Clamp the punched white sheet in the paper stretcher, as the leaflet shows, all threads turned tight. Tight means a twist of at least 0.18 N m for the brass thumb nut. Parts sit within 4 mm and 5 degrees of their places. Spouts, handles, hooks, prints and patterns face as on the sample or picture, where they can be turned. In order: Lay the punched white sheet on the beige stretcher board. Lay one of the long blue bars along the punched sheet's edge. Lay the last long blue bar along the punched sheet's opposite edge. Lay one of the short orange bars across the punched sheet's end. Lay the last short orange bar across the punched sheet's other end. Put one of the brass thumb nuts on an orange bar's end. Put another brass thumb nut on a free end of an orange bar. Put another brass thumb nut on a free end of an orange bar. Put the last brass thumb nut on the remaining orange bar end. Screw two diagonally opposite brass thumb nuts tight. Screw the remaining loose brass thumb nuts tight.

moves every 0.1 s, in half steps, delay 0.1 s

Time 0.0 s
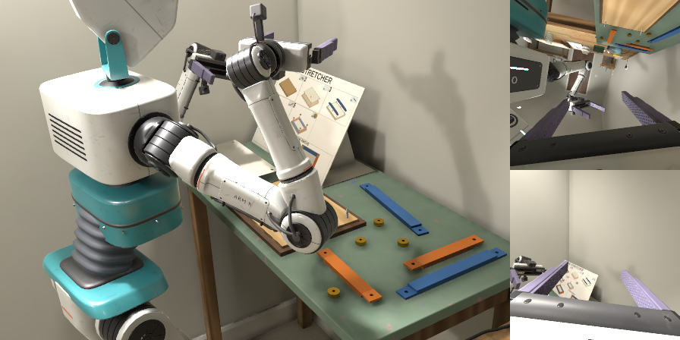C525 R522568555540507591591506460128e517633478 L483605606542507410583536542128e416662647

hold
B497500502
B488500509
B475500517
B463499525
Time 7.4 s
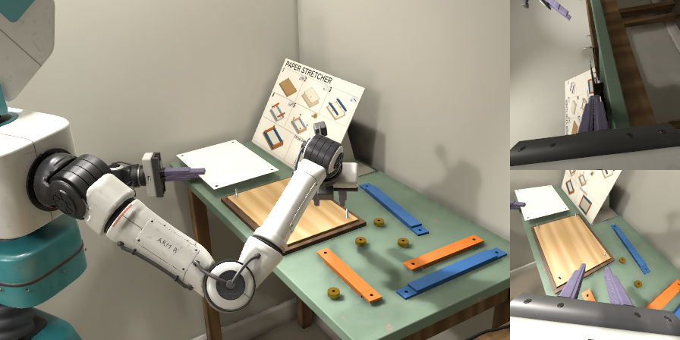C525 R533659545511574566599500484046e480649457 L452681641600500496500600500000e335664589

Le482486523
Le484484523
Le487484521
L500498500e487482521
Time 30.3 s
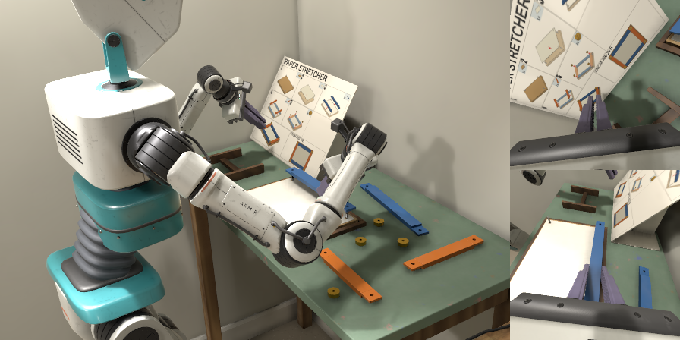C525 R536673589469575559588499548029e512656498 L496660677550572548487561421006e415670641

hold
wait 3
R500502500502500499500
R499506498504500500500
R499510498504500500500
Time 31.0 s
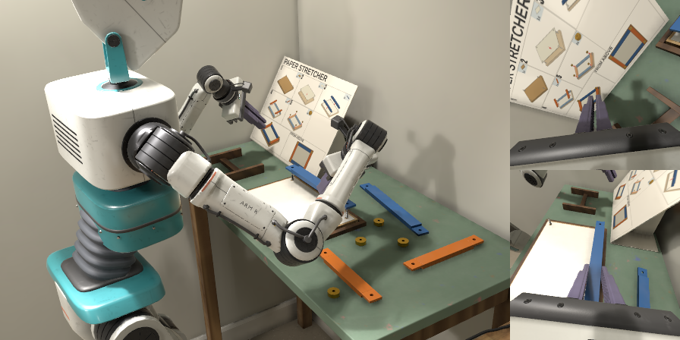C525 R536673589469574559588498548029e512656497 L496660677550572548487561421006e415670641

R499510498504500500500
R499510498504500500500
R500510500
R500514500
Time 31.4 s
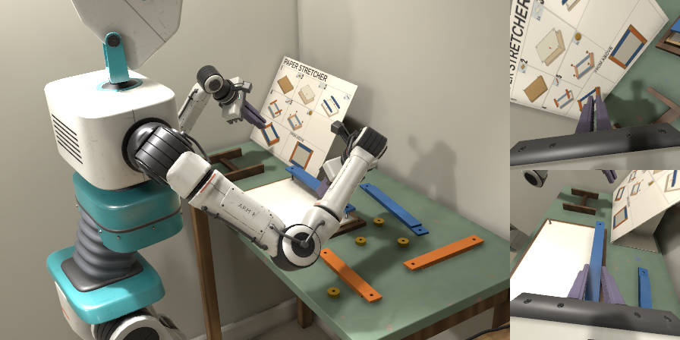C525 R535675589469572562588496548029e510657496 L496660677550572548487561421006e415670641

R500516500
R500512500
R502512499
R502512499
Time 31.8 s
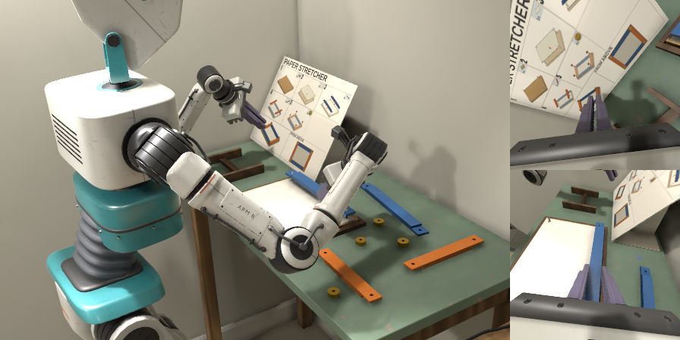C525 R535678589469572562588497548029e510658496 L496660677550572548487561421006e415670641

R502512499
R502510499
R502510499
R502512499
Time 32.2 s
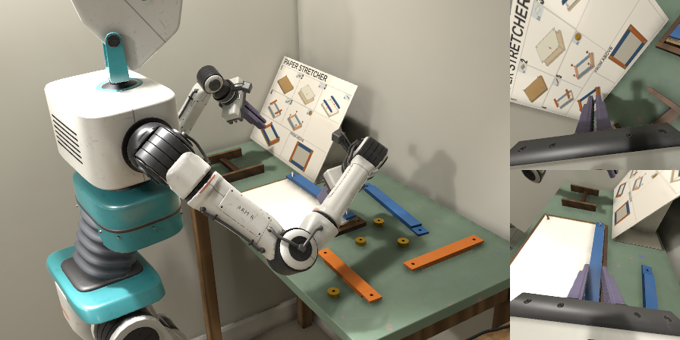C525 R536680589469572562588497548029e509659496 L496660677550572548487561421006e415670641

R502512499
R502510499
R500500500
hold
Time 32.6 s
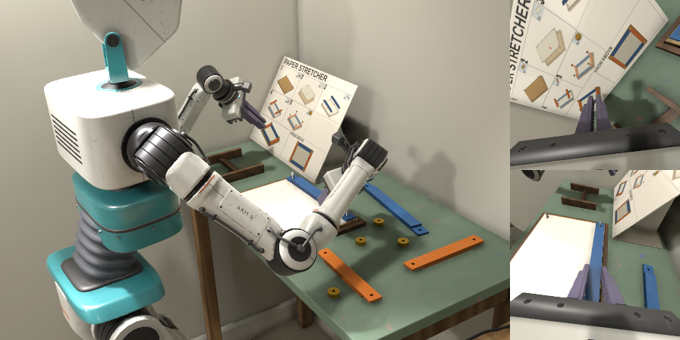C525 R536681589469572562588497548029e509659496 L496660677550572548487561422006e415670641

hold
hold
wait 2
R502490499
R502478499
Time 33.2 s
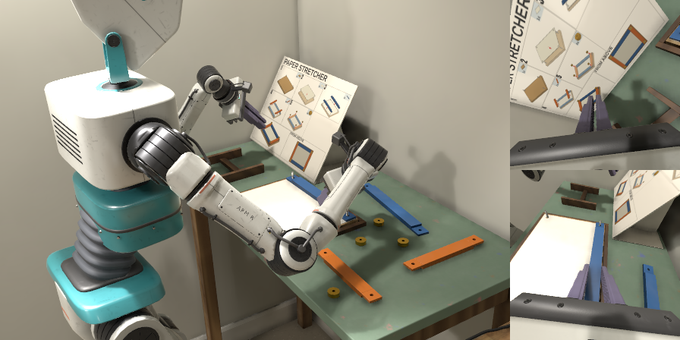C525 R536681589469572562588497548029e509659496 L496660677550572548487561421006e415670641

R500470500
R500470500
R500472500
R500476500
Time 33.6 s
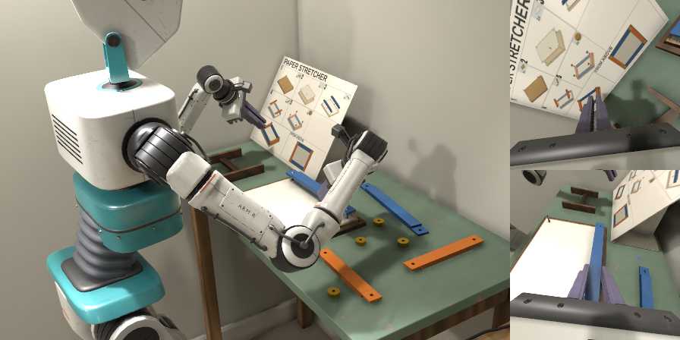C525 R536675589469572562588497548029e511657496 L496660677550572548487561421006e415670641

R500486500
hold
hold
R500500500
hold
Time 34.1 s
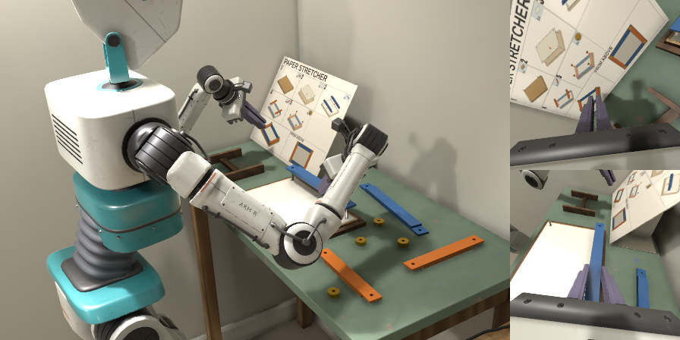C525 R536673589469572562588497548029e512656496 L496660677550572548487561421006e415670641

hold
R499502498
R499506498503500501500
R497508499505498502500
R497508499
R500508500503500501500
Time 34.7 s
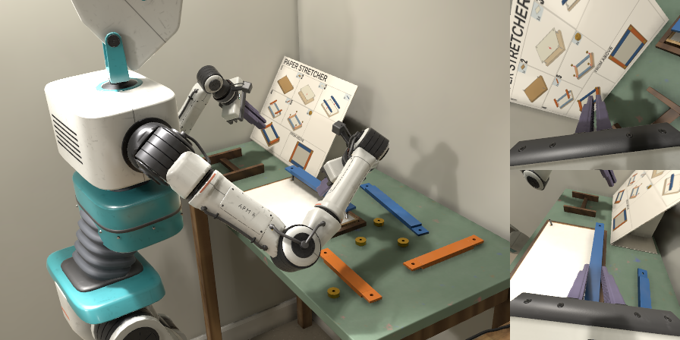C525 R535674589468571563587497549029e511657495 L496660677550572548487561421006e415670641

R500510500
R500512500
R500512500
R500512500
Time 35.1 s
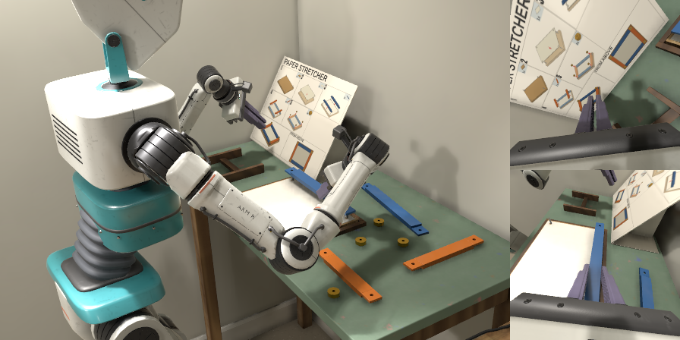C525 R535676589467569564588496548029e510658495 L496660677550572548487561421006e415670641

R500514500499500498500
R502514499
R502512499
R502512499
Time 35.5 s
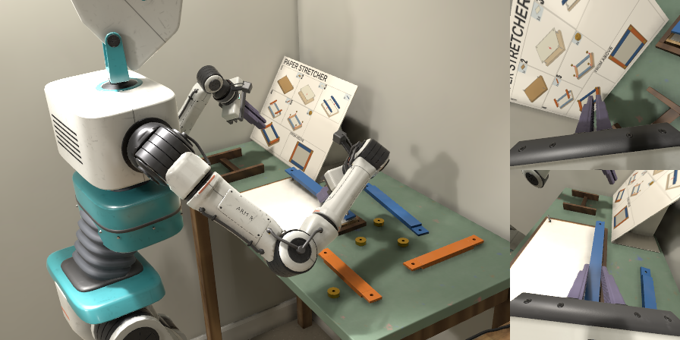C525 R535679589468569565588496548029e509659494 L496660677550572548487561421006e415670641

R500514500
R500500500500500500500
R500500500498500501500
hold
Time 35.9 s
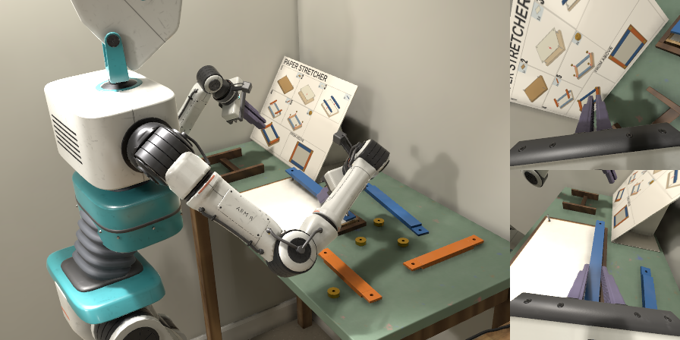C525 R535679589468569564588496548029e509659494 L496661677550572548487561421006e415670641

hold
hold
hold
R499490498499500498500
R499478498
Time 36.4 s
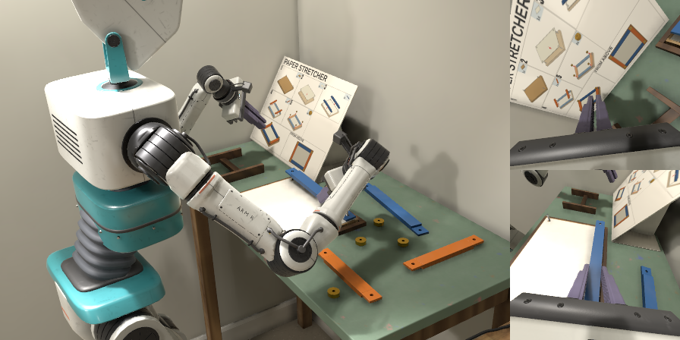C525 R535678589468570564588496548029e509658494 L496660677550572548487561421006e415670641

R500472500
R500472500
R500474500
R500478500
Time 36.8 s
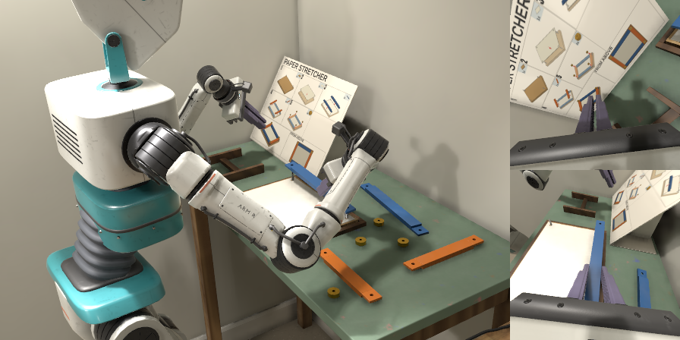C525 R535672589469570564588496548029e511656495 L496660677550572548487561421006e415670641

R500486500
hold
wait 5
R501500502
hold
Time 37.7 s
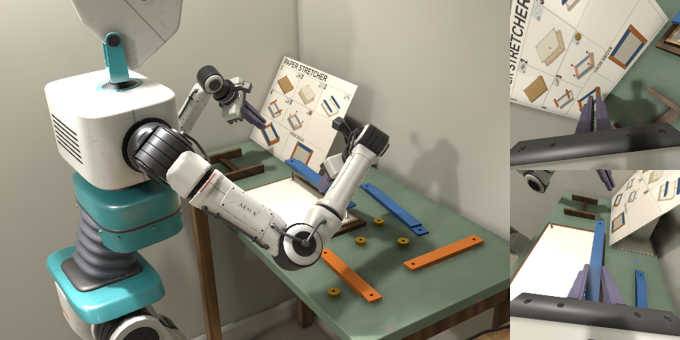C525 R535671589468570564588496548029e512656495 L496660677550572548487561421006e415670641

R501498502
hold
hold
R500502500
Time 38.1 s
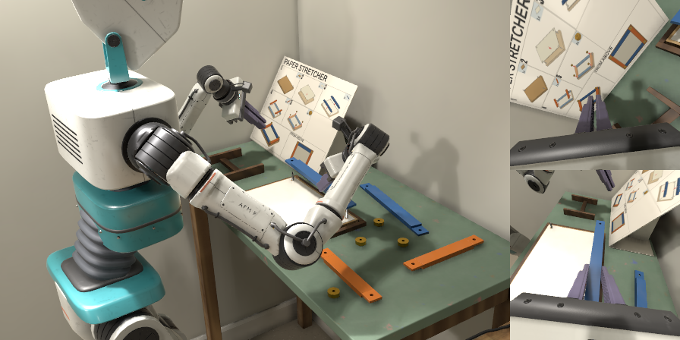C525 R536670589468570564588496548029e512656495 L496660677550572548487561421006e415670641

R499506498
R499510498497500499500
R499510498496500500500
R499510498496500500500
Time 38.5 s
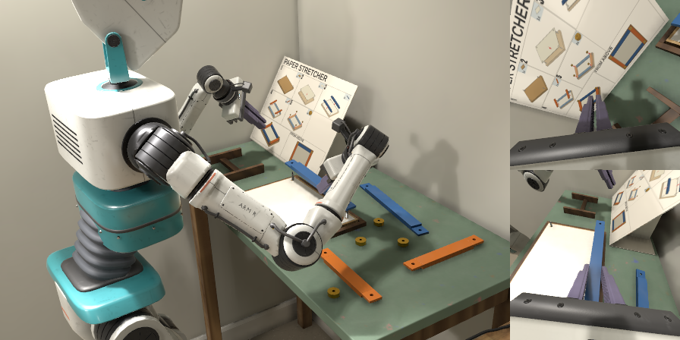C525 R535672589468571562588497548029e512656495 L496660677550572548487561421006e415670641

R499512498497500499500
R499512498497500499500
R499512498497500499500
R501512497
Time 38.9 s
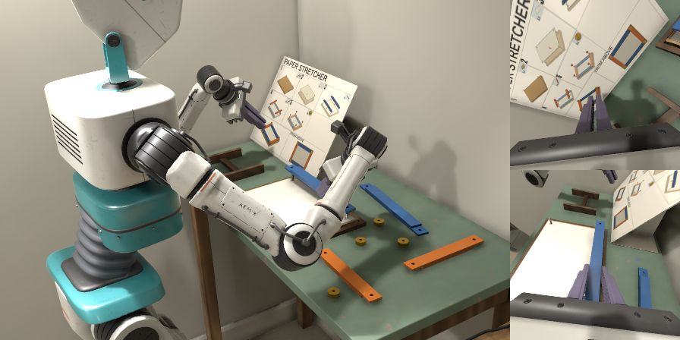C525 R535674588469573561587497548029e512656495 L496660677550572548487561421006e415670641

R501514497
R501516497
R502500499
R501496497
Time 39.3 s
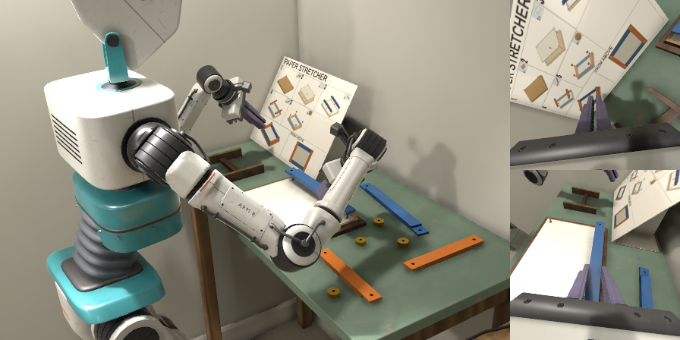C525 R535676589469573561588497548029e511656495 L496661677550572548487561421006e415670641

hold
hold
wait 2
R498492496
R498484496
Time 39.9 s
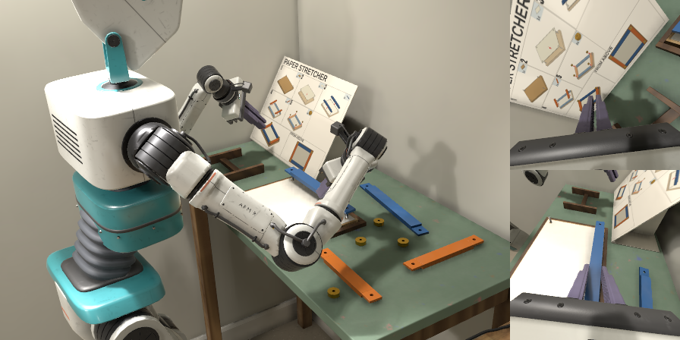C525 R535675588469573561587497548029e511656495 L496660677550572548487561421006e415670641

R501478497
R501480502
hold
R498496501
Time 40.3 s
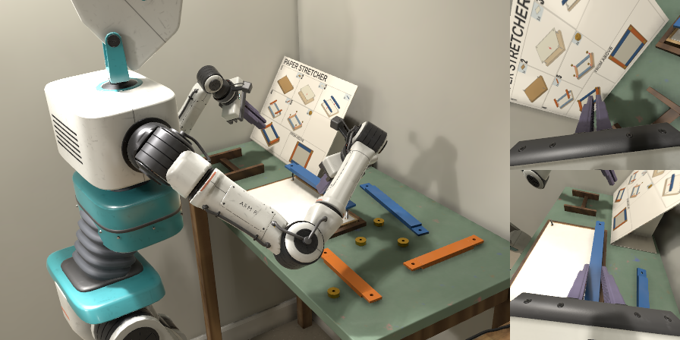C525 R535671588469573561588497548029e513654495 L496660677550572548487561421006e415670641

hold
hold
hold
R502504499
R502508499
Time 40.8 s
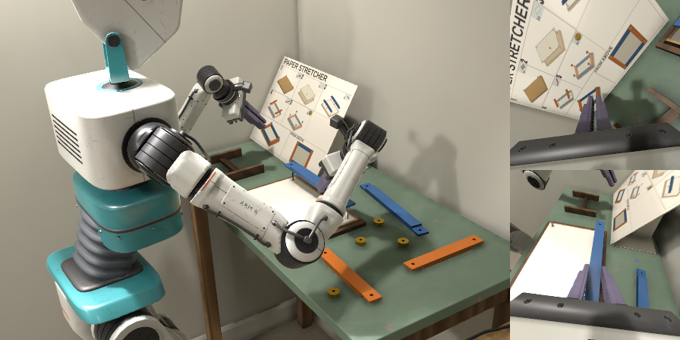C525 R535671588469573561587497548029e513654495 L496660677550572548487561421006e415670641

R502510499
R500510500
R500512500
R501512502502502499500
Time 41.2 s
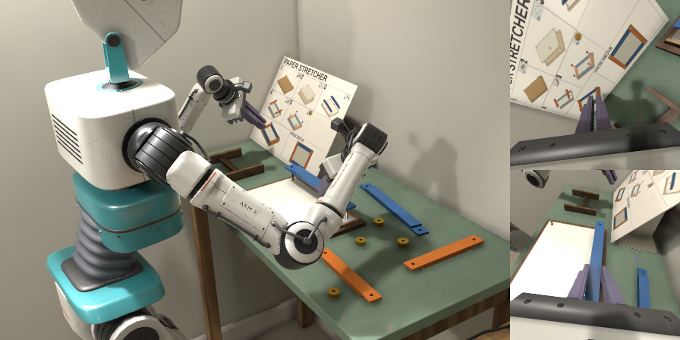C525 R535673588469573561587497548029e512655495 L496660677550572548487561421006e415670641

R503510501
R502510499
R500514500
R500516500
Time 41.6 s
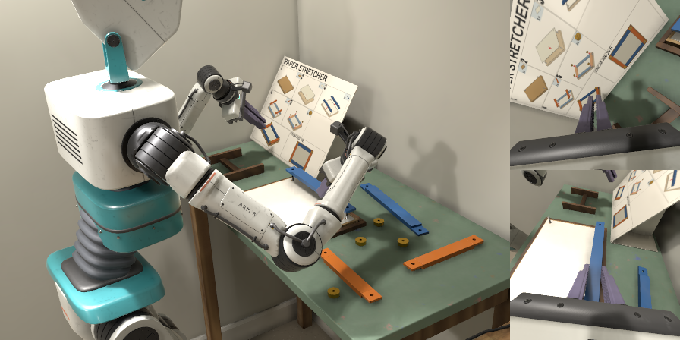C525 R535675588470573561588496547029e511656494 L496660677550572548487561421006e415670641

R500500500
hold
hold
hold
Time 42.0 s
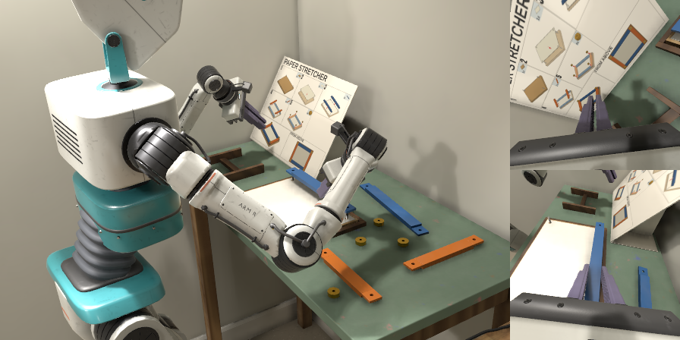C525 R536675588470573562588496547029e511656494 L496661677550572548487561421006e415670641

hold
hold
R496496502
R495492504497498499500
hold
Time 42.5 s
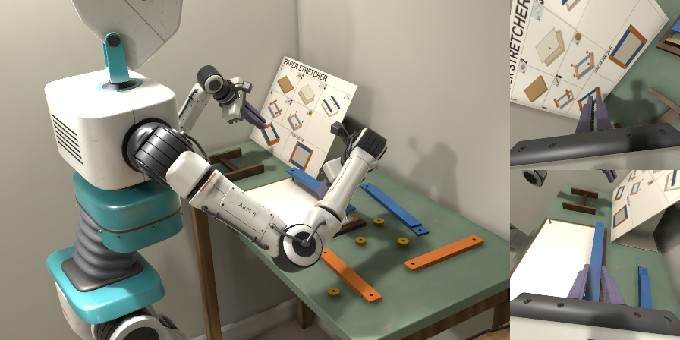C525 R535674588470573561588497548029e512655495 L496660677550572548487561421006e415670641

hold
hold
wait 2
R501500502
R501502502503502501500
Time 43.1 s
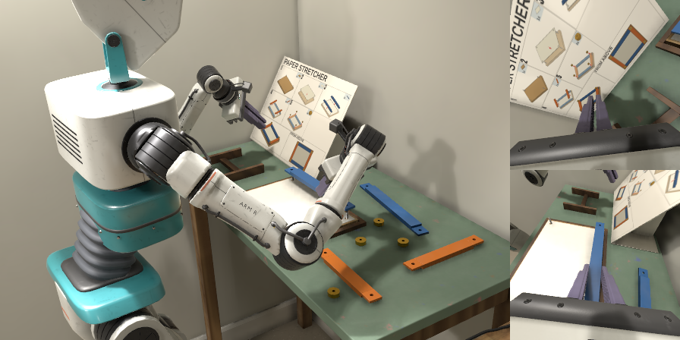C525 R535674589470574560588497548029e512655495 L496660677550572548487561421006e415670641

R501504502
R500506500
R500506500
R498508501
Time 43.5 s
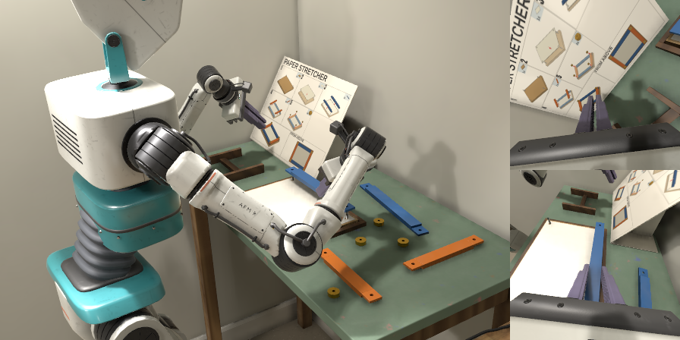C525 R535675589470573562588496547029e511656494 L496660677550572548487561421006e415670641

R500508500
hold
hold
hold
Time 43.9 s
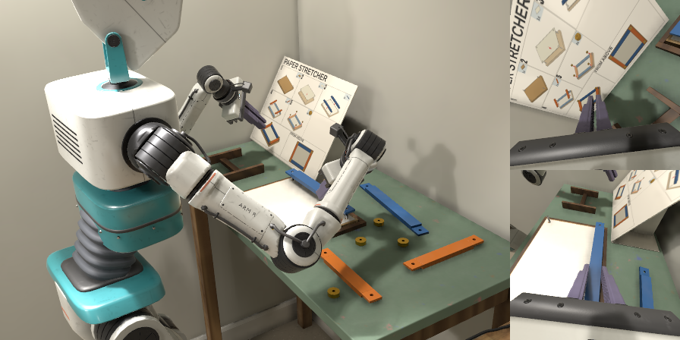C525 R535676589470573562588496547029e511656494 L496660677550572548487561421006e415670641

R501510502
R501520502
R501524502
R501522502
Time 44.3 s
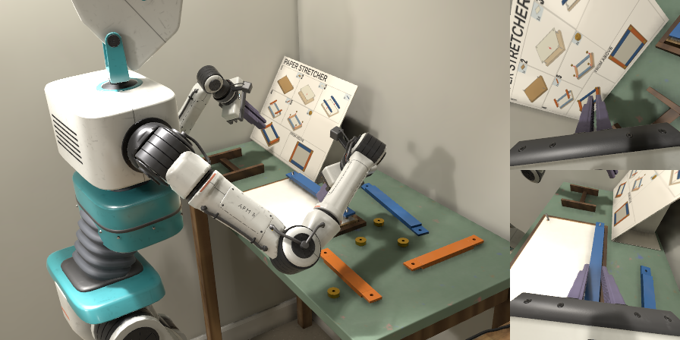C525 R535680589470573561588496547029e510657494 L496660677550572548487561421006e415670641

hold
hold
R500500500
hold
R500500500500500500513
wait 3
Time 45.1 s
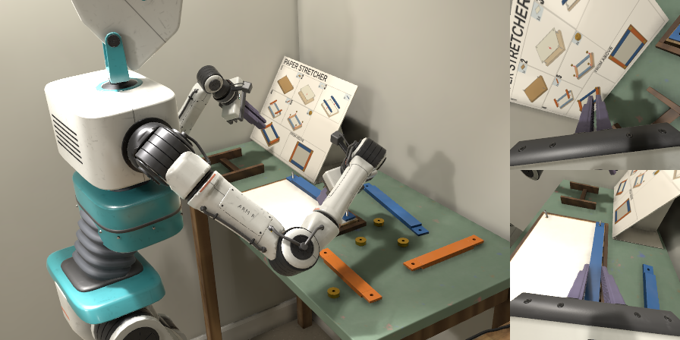C525 R535681589470573562588497547029e510658494 L496660677550572548487561421006e415670641

hold
hold
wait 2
R500484500
R503464501500500500504
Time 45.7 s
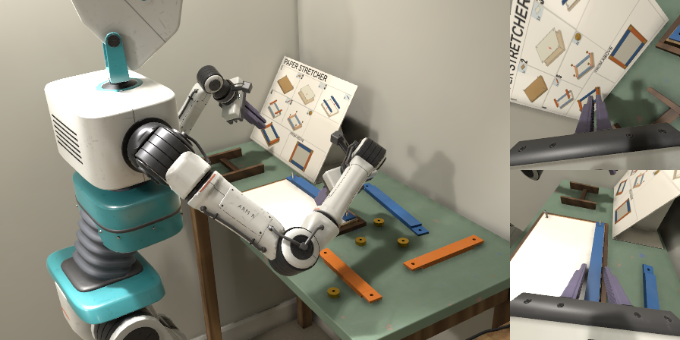C525 R535681589470573561588497547042e510657494 L496660677550572548487561421006e415670641

R518450501499502498500
R539450500496504500500
R572468499493508499500
R598490498491510500500
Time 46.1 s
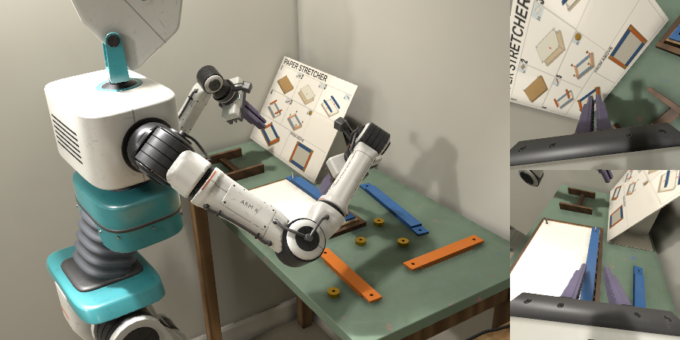C525 R542671589471574561589497546046e516650498 L496660677550572548487561422006e415670641

R610498497490512498500
R612502496490512498500
R607508498490512498500
R595516501489512496500
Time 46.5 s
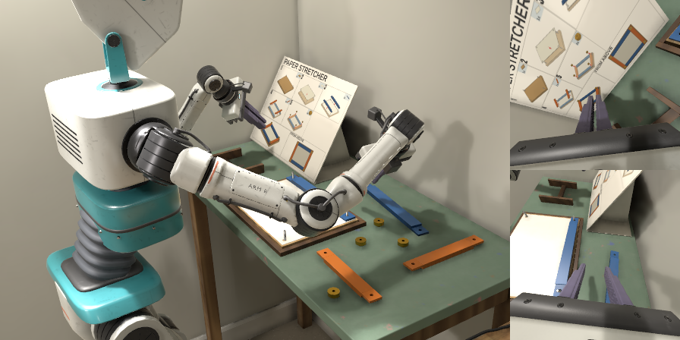C525 R565670589476578557592500538046e523637510 L496660677550572548487561422006e415670641

R557526505
R520532506497504497500
R506524504
hold
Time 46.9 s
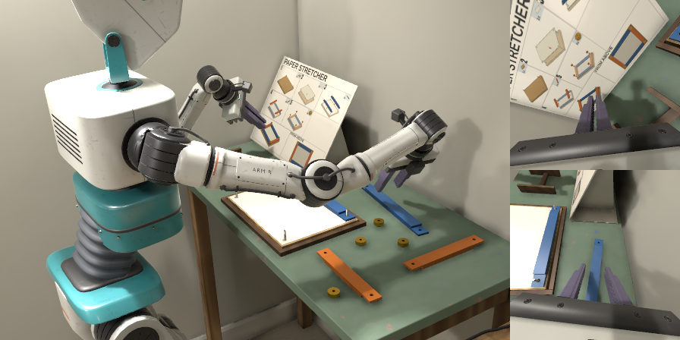C525 R575676590479581555594501534046e525632516 L496660677550572548487561422006e415670641

hold
hold
R501510502
R500524504
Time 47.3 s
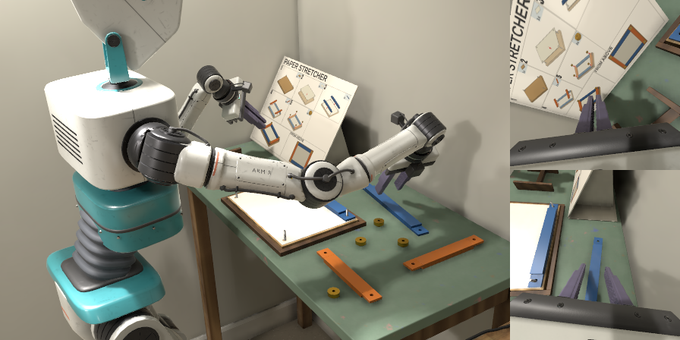C525 R576677590480581555594500534046e524633516 L496660677550572548487561421006e415670641

R497534508
R497538508
R499534507
R499528507
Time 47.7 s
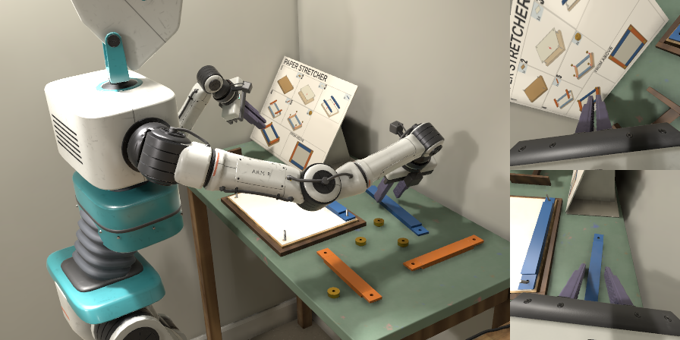C525 R575684592480581555594500534046e523635518 L496660677550572548487561421006e415670641

R500514504
R500504500
hold
R500500500500500500460
R500500500500500500460
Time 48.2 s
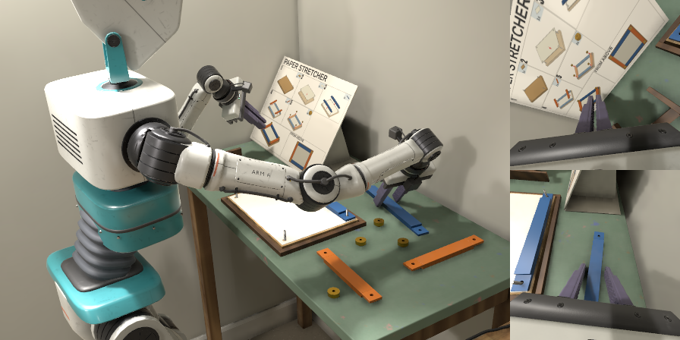C525 R575686592480581555594500534046e523636518 L496660677550572548487561421006e415670641

R500500500500500500460
R500500500500500500460
R500500500500500500490
R500500500500500500490
R500500500500500500490
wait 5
R500482500
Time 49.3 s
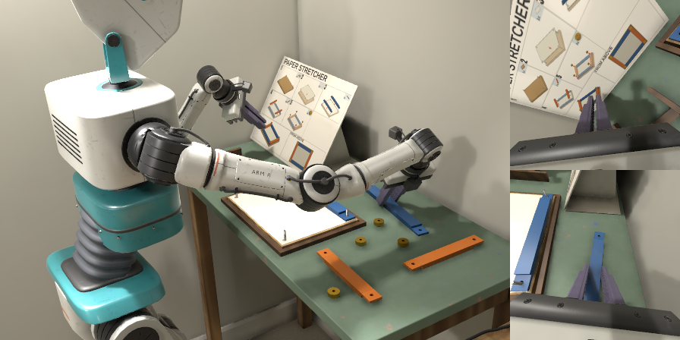C525 R575686592480581555594500534029e523636518 L496660677550572548487561421006e415670641

R500460500e500494500
R495438498
R482430499
R452446495501498502500
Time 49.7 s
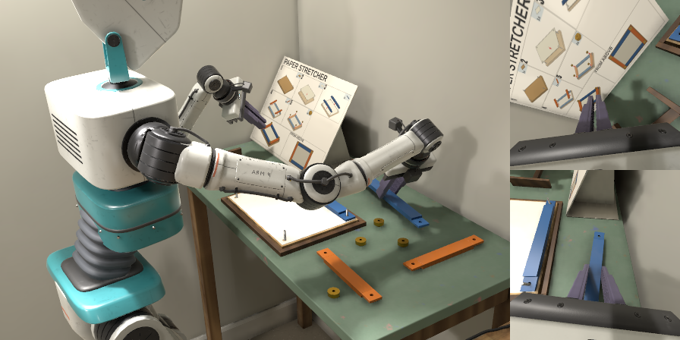C525 R574677592481581555594500534029e524634516 L496660677550572548487561421006e415670640

R418470493501496502500
R397490489501494502500
R385498488501492502500
R381500488501492502500e468552449
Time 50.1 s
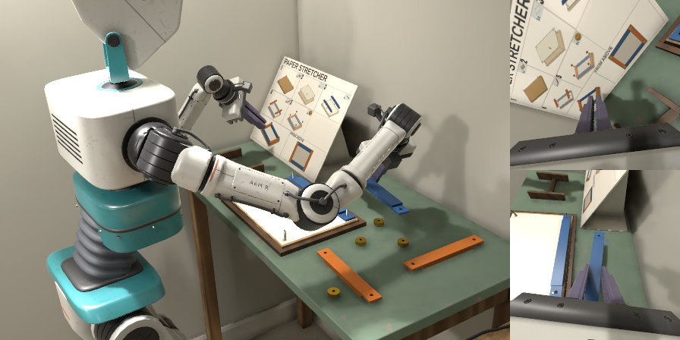C525 R556670590480581554593499536029e519645503 L496660677550572547487561421006e415670641

R382500487501492502500e468546457
R383500489499492503500
R383502489500492504500
R382502487501492502500
